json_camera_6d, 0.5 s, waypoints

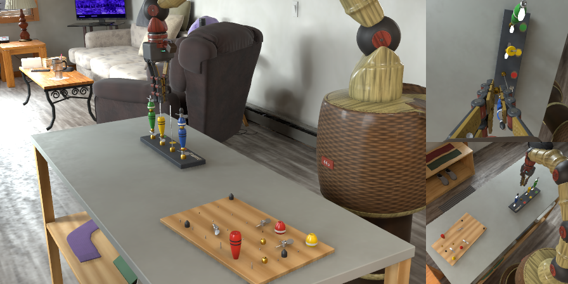R -169 -150 1798, 3 95 31, 77 -22 60, 9. Base. Camera 628, -3 -95 -31
{"arm": {"position": [-0.169, -0.150, 1.798], "rotation": [-0.636, -0.216, 0.741, 0.771, -0.218, 0.598], "gripper": 0.009}, "base": [0.000, 0.000, 0.000]}

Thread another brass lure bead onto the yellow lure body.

{"arm": {"position": [-0.187, -0.179, 1.876], "rotation": [-0.607, -0.229, 0.761, 0.794, -0.213, 0.569], "gripper": 0.000}, "base": [0.001, 0.000, 0.000]}
